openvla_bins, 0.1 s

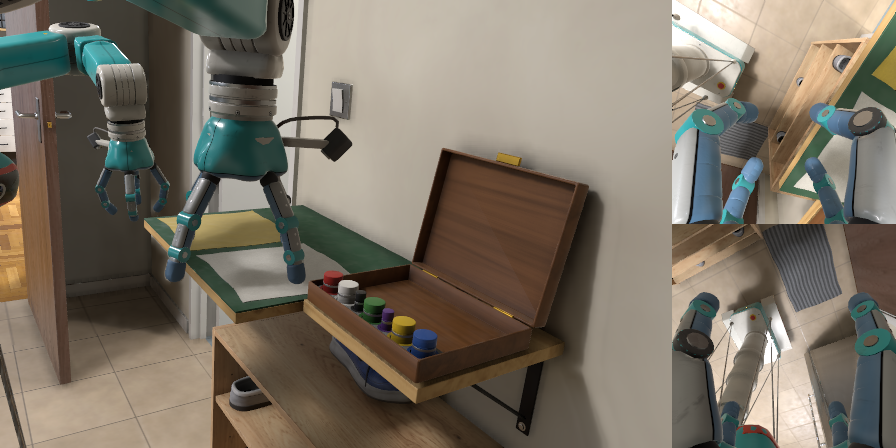R -93 25 545, -8 96 28, -59 18 -79, 126, tips 0 -73 123, 72 0 123, 0 72 123, -72 0 123. L -358 -31 1024, -3 92 39, -24 -39 89, 60, tips 0 37 123, 37 0 123, 0 -37 123, -37 0 123. Base. Camera 427, 8 -95 -29

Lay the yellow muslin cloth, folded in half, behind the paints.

128 128 128 128 128 128 255 128 128 128 128 128 128 128 128 128 128 128 128 128 128 128 128 128 128 121 128 128 128 128 128 128 128 128 128 128 128 128 115 128 134
